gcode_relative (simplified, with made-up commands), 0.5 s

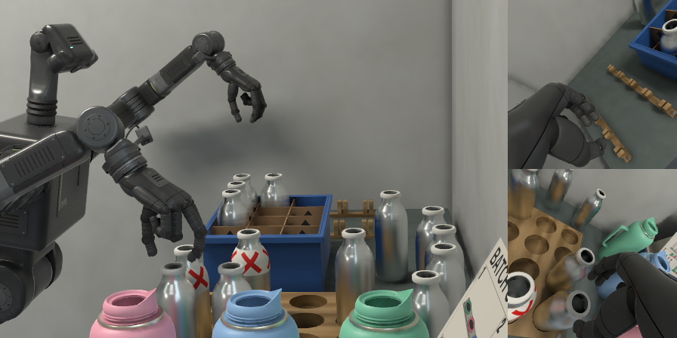R 462 -502 987, 0 0 -100, 97 -26 0, 60, tips 15 9 124, 23 85 126, 6 84 126, -10 40 66, -22 39 59. L 449 440 1054, 0 0 -100, -96 26 0, 26, tips 15 -27 124, 21 -68 126, 4 -67 125, -9 -33 67, -20 -33 62. Base. Camera 778 -1748 1384, -14 97 -21, 99 13 -5

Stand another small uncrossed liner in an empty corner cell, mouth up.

T1 G91 G1 X-0.1 Y0.1 Z-33.3 A0.0 B0.0 C0.0 S44.8
T1 M100 (thumb) 0.2 5.3 0.0
T1 M100 (index) 0.0 -5.0 0.0
T1 M100 (middle) -0.1 -8.0 0.1
T2 G91 G1 X0.0 Y0.0 Z0.0 A0.0 B0.0 C0.0 S25.2
